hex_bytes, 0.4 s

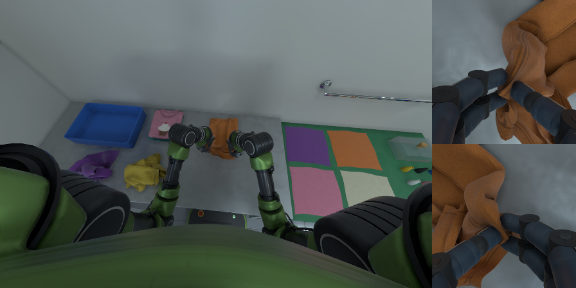R 82 657 309, -8 99 8, 58 11 -80, 0, tips 0 -9 145, 12 5 147, -12 3 147. L -45 662 334, 9 99 6, 73 -11 67, 0, tips 0 13 146, 12 -5 147, -12 -3 147. Base. Head 5 62. Camera 784, 0 88 47, 100 0 0

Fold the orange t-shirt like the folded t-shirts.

99D66D9A869F6D3869FFF80080080080080080080080080097D9919719676D978AFFF800800800800800800800800800800800800800800
